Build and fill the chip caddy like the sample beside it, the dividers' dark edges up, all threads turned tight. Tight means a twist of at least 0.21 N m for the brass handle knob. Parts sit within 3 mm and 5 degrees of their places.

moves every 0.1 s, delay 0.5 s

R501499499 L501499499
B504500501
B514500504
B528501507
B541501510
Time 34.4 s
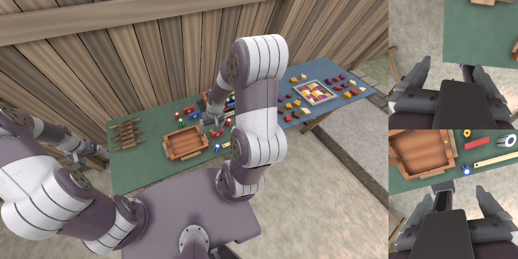C558 R521658346500600499595500531094e529540311 L381664308500600500595500531094e411551279

B551501513
B556501515
B556502515
B553502514
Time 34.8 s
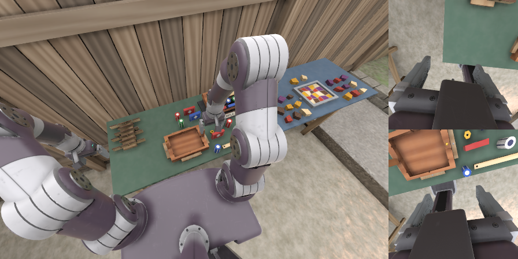C558 R521657346500600500595500531094e528540312 L381664309499600501595500531094e411551281

B546502512
B535501509
B521500505
hold
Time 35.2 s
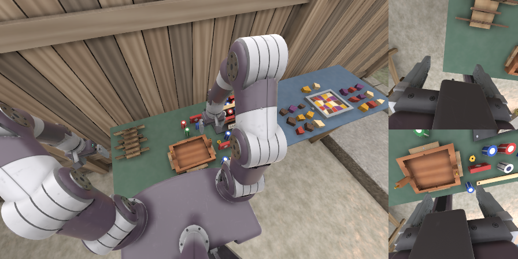C559 R521658345500600499595500531094e530541307 L381664308500600500595500531094e412551276

hold
hold
hold
hold
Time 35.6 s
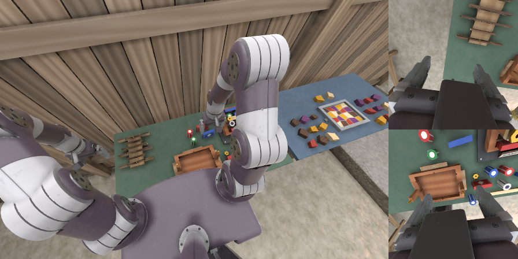C559 R522658344500600499595500531094e530540307 L382664307500600500595500531094e413550276

hold
hold
hold
hold
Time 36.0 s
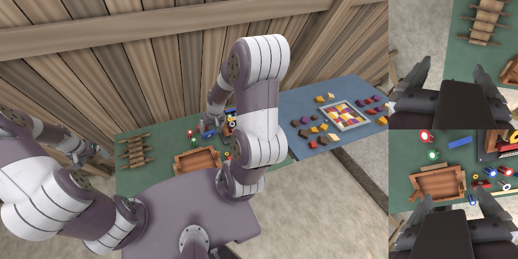C558 R521657345500600499595500531094e528540311 L381664308499600501595500531094e411550280

R509503500500502500500 L502503504500505500500
R517509503500505500481 L503510514500511500466
R531517507501509500500 L506520527500520500500
R542523510501513500480 L509526536500527500460
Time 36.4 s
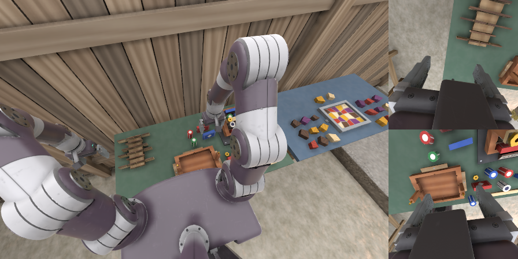C558 R521658345500600499595500531094e529540310 L381664308500600500595500531094e411551279

R550526510501515500500 L511530541500532500464
R552526509501515500500 L511531541500534500500
R552526509501515499500 L510532541501535500500
R553527509500515499500 L510532542501535500500
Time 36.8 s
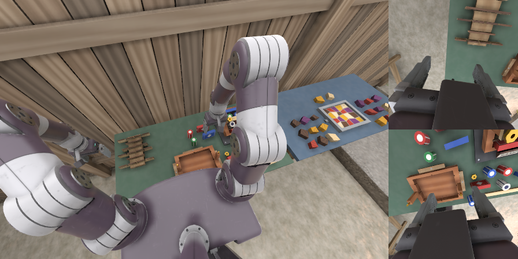C558 R526660347500600499596500526075e530541313 L382667313500600500598500521077e410553282

R552527509500515499500 L510532543501534500500
R551526509500515499500 L510532543501534500500
R552526509501515499500 L510533543502535499500
R552526509501516499500 L509533543502535499500
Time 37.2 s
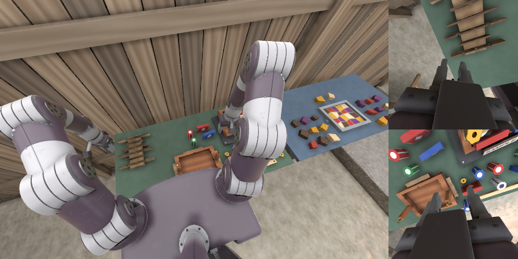C558 R545671350499600500600501506057e541548322 L386680329500600499597500475026e409564294

R551526509500516498500 L509532541502533500500
R552527509500515498500 L508532537501530500500
R550527509501514499500 L505527526501521500500
R546526508501514499500 L503520513502511500500
